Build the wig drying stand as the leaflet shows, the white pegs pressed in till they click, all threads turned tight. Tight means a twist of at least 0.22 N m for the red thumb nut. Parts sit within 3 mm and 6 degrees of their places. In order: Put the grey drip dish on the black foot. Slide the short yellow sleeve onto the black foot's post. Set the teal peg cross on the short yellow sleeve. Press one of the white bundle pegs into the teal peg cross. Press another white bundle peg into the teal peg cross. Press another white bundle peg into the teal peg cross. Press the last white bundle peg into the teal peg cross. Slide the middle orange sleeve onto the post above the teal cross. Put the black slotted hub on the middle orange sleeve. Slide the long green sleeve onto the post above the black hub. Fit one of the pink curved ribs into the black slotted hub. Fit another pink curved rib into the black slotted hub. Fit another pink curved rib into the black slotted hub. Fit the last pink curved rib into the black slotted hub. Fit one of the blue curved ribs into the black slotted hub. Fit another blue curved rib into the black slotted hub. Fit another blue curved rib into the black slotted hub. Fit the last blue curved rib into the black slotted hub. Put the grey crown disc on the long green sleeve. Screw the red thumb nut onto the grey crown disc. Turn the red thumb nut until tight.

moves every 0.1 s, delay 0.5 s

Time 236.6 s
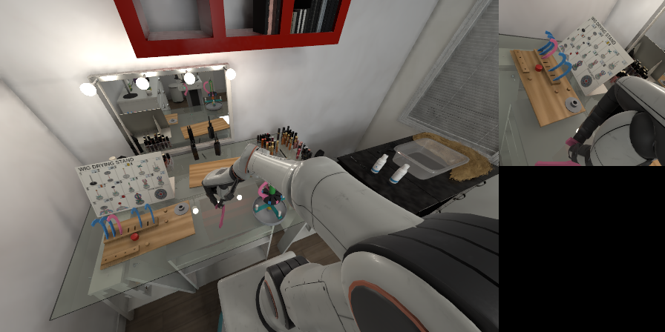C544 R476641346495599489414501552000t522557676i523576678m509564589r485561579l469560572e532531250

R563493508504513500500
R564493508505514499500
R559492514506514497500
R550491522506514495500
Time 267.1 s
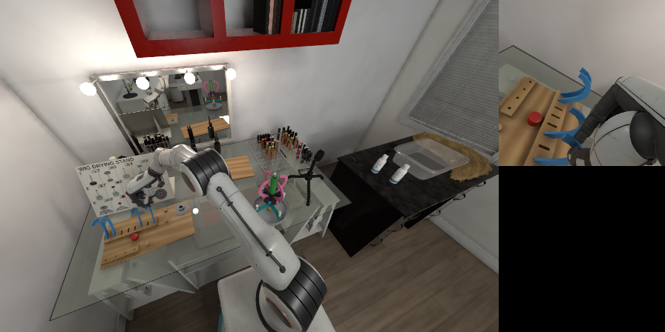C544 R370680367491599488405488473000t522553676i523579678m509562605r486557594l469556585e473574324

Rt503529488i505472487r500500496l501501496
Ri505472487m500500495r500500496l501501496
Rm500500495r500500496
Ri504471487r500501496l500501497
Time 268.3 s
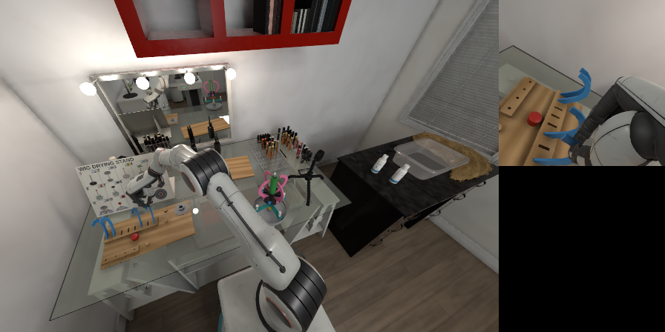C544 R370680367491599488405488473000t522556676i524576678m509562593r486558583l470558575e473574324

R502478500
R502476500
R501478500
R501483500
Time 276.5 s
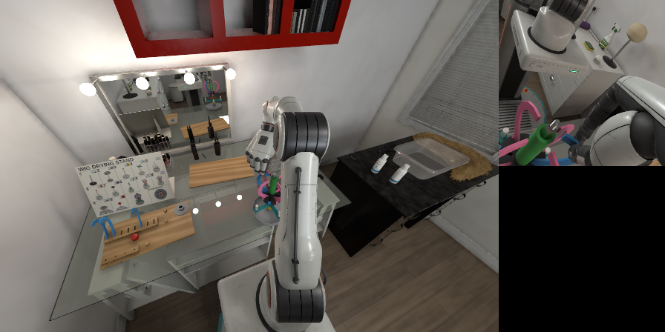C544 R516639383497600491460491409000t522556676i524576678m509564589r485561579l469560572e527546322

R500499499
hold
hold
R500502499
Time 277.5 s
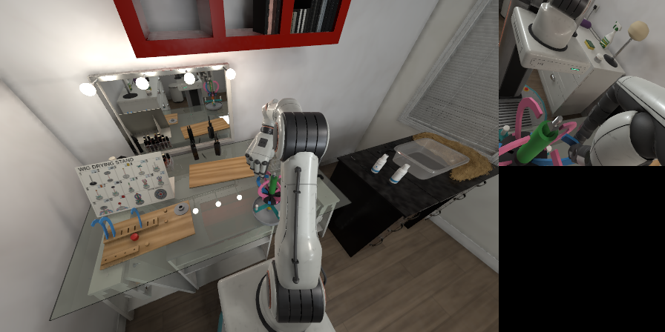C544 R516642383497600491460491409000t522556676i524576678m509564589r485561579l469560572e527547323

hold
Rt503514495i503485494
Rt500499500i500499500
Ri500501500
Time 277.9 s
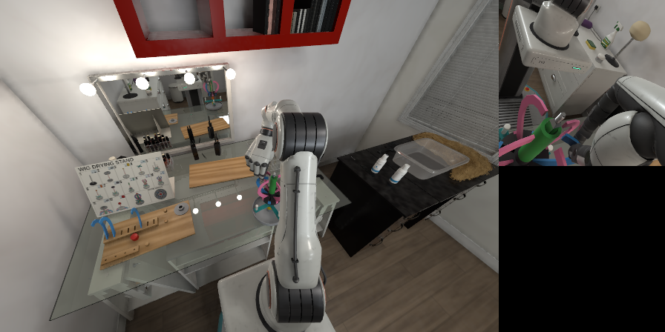C544 R516644383497600491460491409000t522556676i524576678m509564589r485561579l469560572e527547324

Rt500499500i499502500
Rt500499500i499502500
Rt500498500i499502500
Rt501497500i500503500
Rt500497500
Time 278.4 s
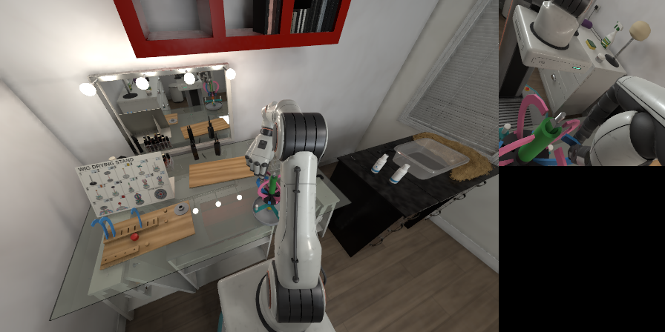C544 R516644383497600491460491409000t522554676i524577678m509564589r485561579l469560572e527547324

Rt500499500i500503500m500500503r500498503l500499502
Rt499499500i499503500m500498510r500497509l501497506
R499497499m500499507r500499507l502495506
R498495499m500496507r500499504l501499505
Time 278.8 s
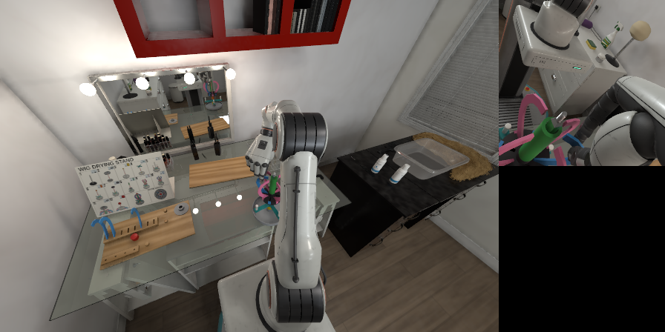C544 R516645383497600491460491409000t522552676i523579678m509564589r485561579l469560572e527547324

R497489500t500499501m500498506r500500503l500501504
R495482500500499500500l500501504
R490475501500495500500r500500503
R484467503500489499500m499501503r500500503
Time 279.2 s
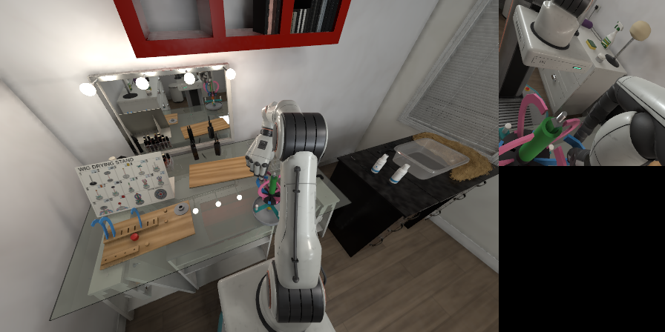C544 R516644383497600491460491409001t521551676i523583678m509562597r486558586l469557578e527547324

R476462505502480499500r500500503l501499501
R467460505505471498500r500500503l501499501
R461460504508463497500m500501501l501499501
R458461504511457497500m500501501l500499501
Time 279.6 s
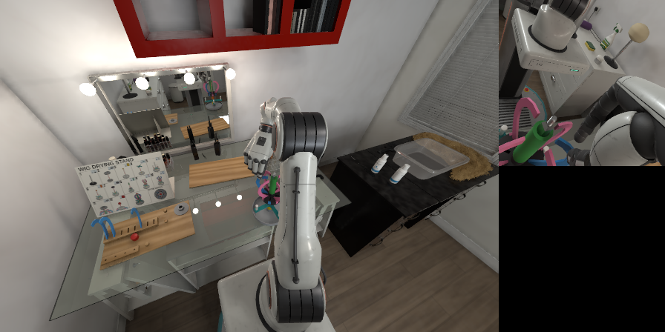C544 R513637384497600491464491407001t521550677i522583678m510560602r486558590l469557582e525546322

R458461506511453497500
R458459507510451496500r500500501
R458458509508451494500
R458457510505452493500l501500500
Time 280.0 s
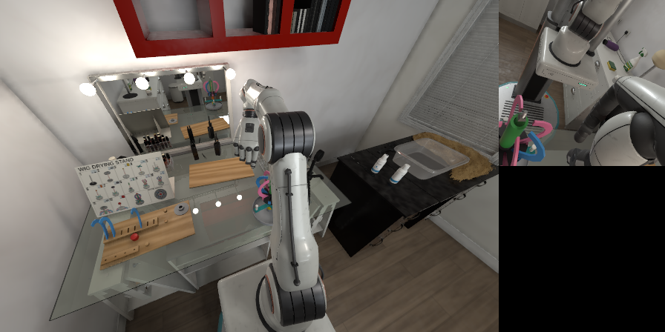C544 R500620387501600499505499400001t521550677i522583678m509561605r486558593l470556584e516545319

R458457511503454492500
R458456511502456491500
R456454511500457490500
R456454512499459491500
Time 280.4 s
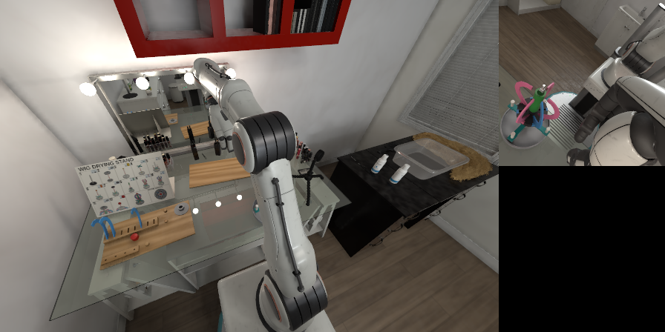C544 R482602391500599515571510430002t521550677i522583678m509562605r486557594l469555584e505542311

R457456512498462493500
R461459510498466495500
R465464509499468497500
R472476505501472499500
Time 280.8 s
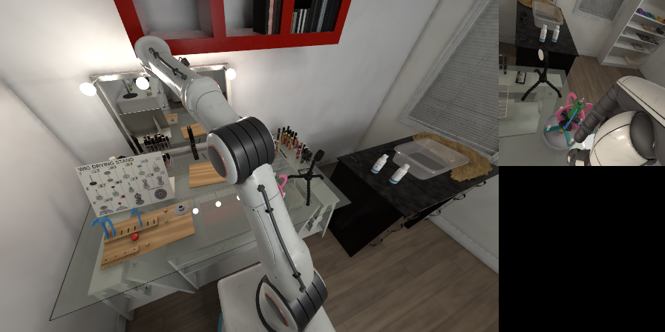C544 R463583397502599516600499492002t521550677i522583678m509562605r486557594l470555584e494545308

R478487502502475501500
R480492500502477503500
R480497499502477503500
R479507495502476503500
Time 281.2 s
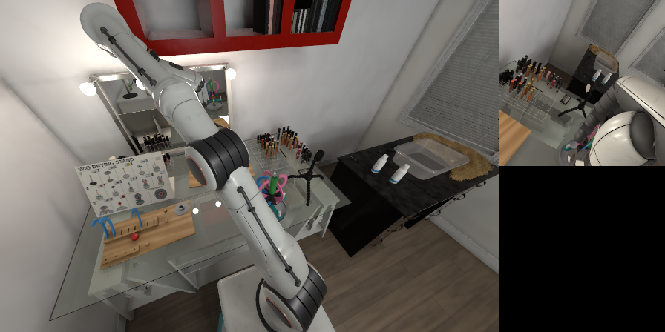C544 R445567401504599512590492544002t521550677i522583678m509562605r486557594l470555584e484552310

R480516491502476503500
R481519489502475503500
R479525487502473503500
R477533484501470504500
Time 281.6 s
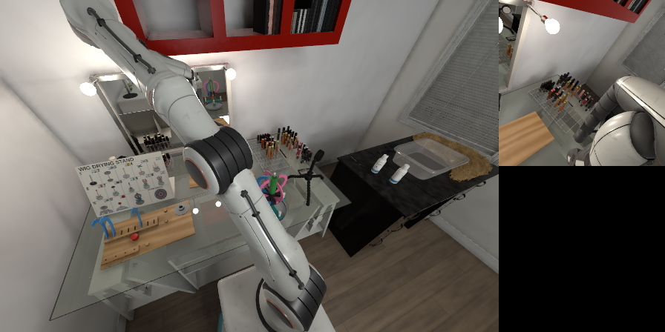C544 R435564401499599512568492573002t521550677i522583678m509562605r486557594l470555584e489545303

R475538482501468504500
R473542481500465504500
R470547479499462504500
R472544481500464504500
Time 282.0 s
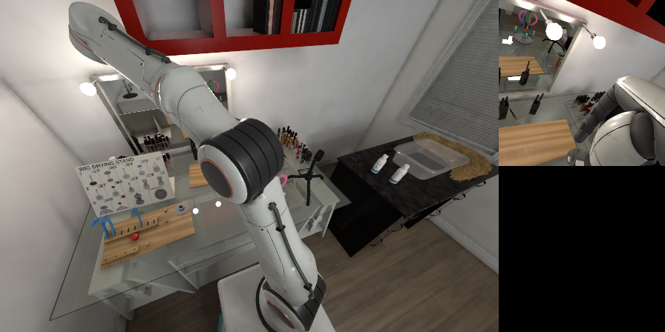C544 R425573397493599511535492593002t521550677i522583678m509562605r486557594l470555584e501536292

R476537483500469504500
R479534485499471503500
R480533487499473503500
R480532488498475503500
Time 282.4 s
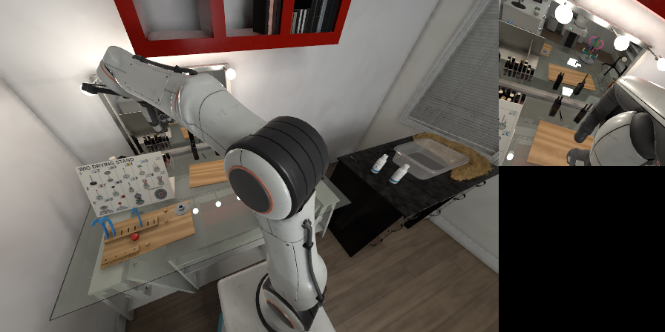C544 R412591388486599504483494598002t521550677i522583678m509562605r486557594l470555584e510532285

R481530488498476503500
R480530487498475503500
R479532487498474503500
R478533487498473502500
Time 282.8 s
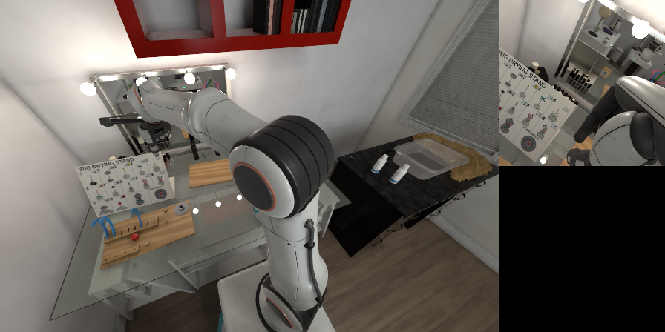C544 R401607380484599496441494580002t521550677i522583678m509562605r486557594l470555584e510532287

R477534486498472502500
R474537484497470502500
R473540483497468502500
R473540483497468501500
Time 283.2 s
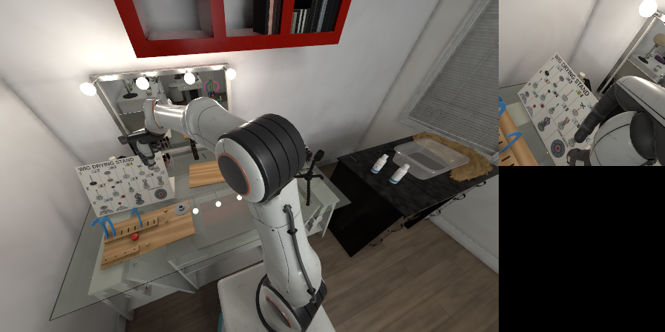C544 R392621374486598488415494552002t521550677i522583678m509562605r486557594l470555584e503536296

R475536485497471501500
R478532486497475501500
R483525488498481501500
R490516492498487501500
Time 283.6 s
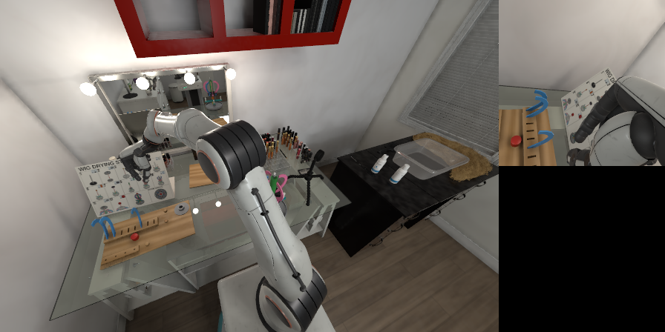C544 R381637367493598481401494509002t521550677i522583678m509562605r486557594l470555584e489548310

R496507496499494501500
R500502499
hold
R502499500500500500500
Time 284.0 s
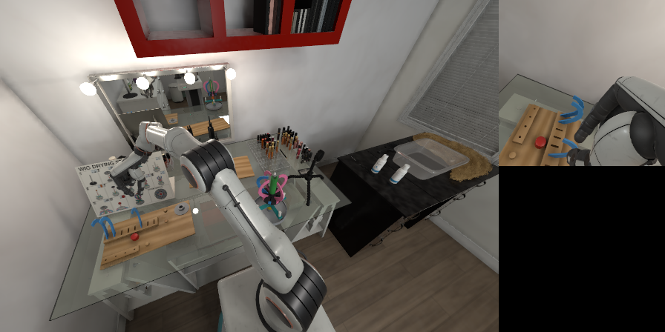C544 R372651360501597477405494470002t521550677i522583678m509562605r486557594l470555584e475567320

hold
hold
hold
hold
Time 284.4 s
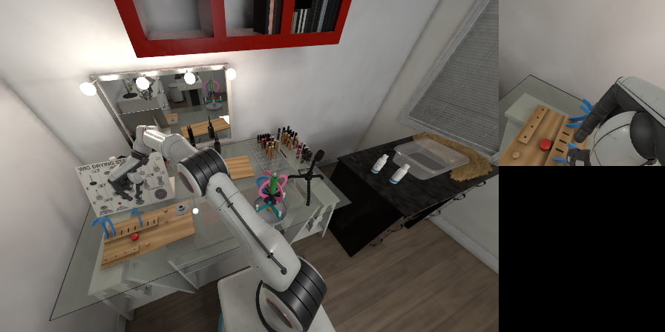C544 R370653360502597477407493465002t521550677i522583678m509562605r486557594l470555584e473571322

hold
R502498500
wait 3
B500504498
B500516493
R500499499 B501532487
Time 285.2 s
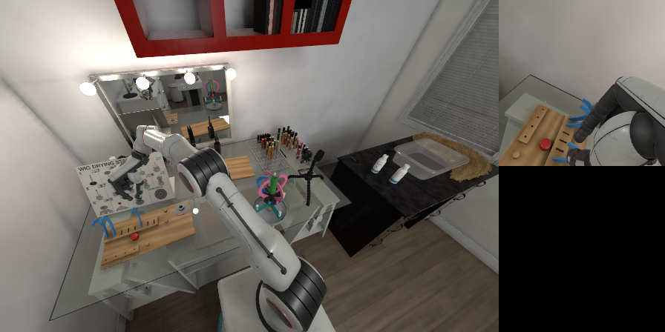C544 R371653360502597477407494465002t521550677i522583678m509562605r486557594l470555584e473572322

B501545481
B501551479
B501548480
B501538484
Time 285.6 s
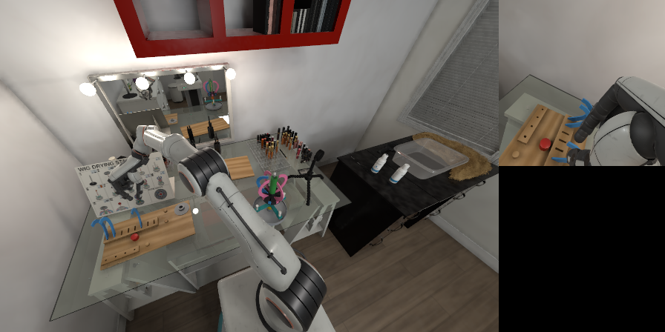C544 R370653360502597477407493465002t521550677i522583678m509562605r486557594l470555584e471572321

B501522490
hold
hold
hold
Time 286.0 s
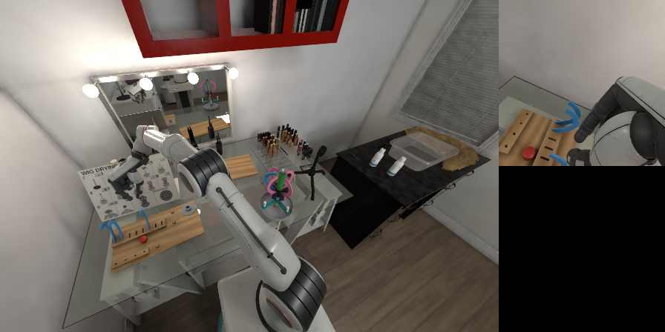C544 R370653360502597477407494465002t521550677i522583678m509562605r486557594l470555584e473572322

hold
hold
hold
hold
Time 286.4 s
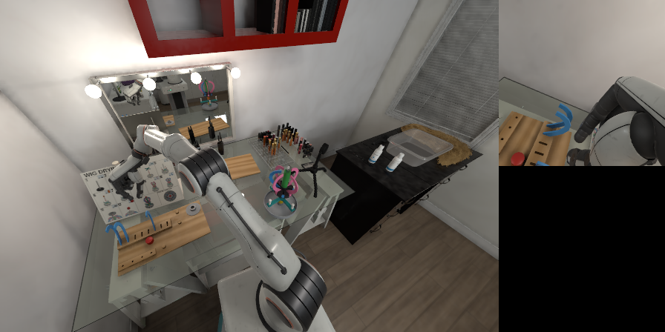C544 R371653360502597477407494465002t521550677i522583678m509562605r486557594l470555584e473571322

hold
R501502499e499505500
R501510499e499512500
R501518499e499519501
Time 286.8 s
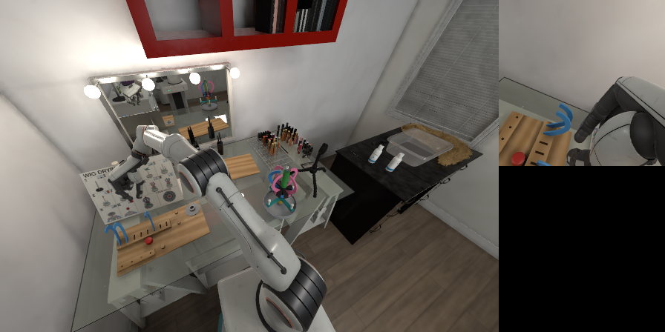C544 R370653360502597477407494465002t521550677i522583678m509562605r486557594l470555584e473572322

R502524499e499522501
R502523499e499523501
R502522500e499523501
R501518500e499522501
R501516499e500521500
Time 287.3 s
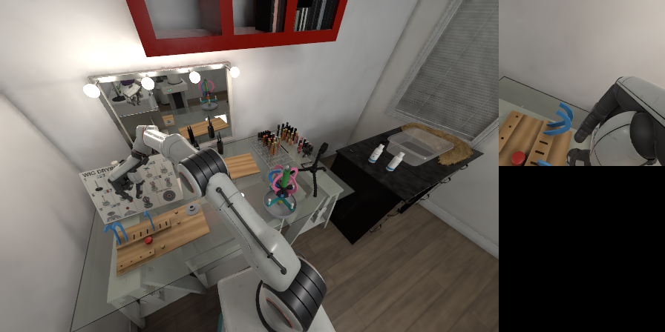C544 R370653360502597477407494465002t521550677i522583678m509562605r486557594l470555584e472573322

R501510499e500517499
hold
hold
hold
